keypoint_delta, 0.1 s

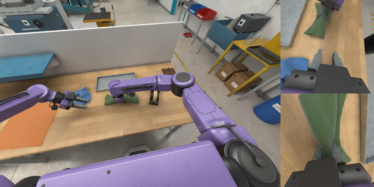R -137 610 366, -2 98 20, -7 -20 98, 29. L -355 534 289, 66 74 12, 18 0 -98, 34. Base. Head -10 55. Camera 629, 0 82 57, 100 0 0

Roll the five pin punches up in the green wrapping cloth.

R502504474495494551497480538 L500500500 B500500500
